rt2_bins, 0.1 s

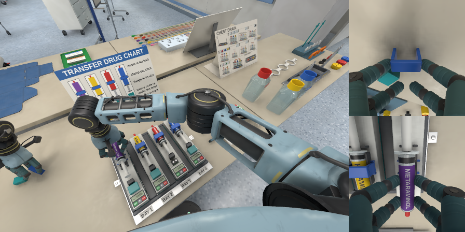R 395 152 115, -1 0 -100, -33 94 0, 15, tips 19 -15 130, 19 16 130, -19 16 131, -19 -15 131. L 413 516 39, -26 16 -95, -54 -84 1, 37, tips 19 26 131, 19 -28 131, -19 -12 127, -19 12 127. Base. Camera 126 -14 611, 59 -15 -79, -24 -97 0

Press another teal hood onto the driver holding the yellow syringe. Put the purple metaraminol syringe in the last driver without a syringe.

0 128 128 128 128 128 128 255 128 128 128 128 128 128 128 128 128 128 128 128 128 128 128 128 128 128 205 128 128 128 128 128 128 128 128 128 128 128 128 128 128 128
